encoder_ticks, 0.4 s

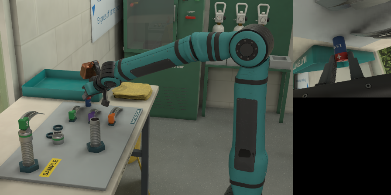R joints 13 -2 116 -45 24 56, 736 -218 59, 64 -43 -63, 56 83 0, 24. Camera 95 1266 701, 23 -90 -38, -97 -25 1
2194,2025,3369,1538,2316,2686,24

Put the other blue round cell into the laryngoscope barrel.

2191,2000,3350,1641,2332,2559,18
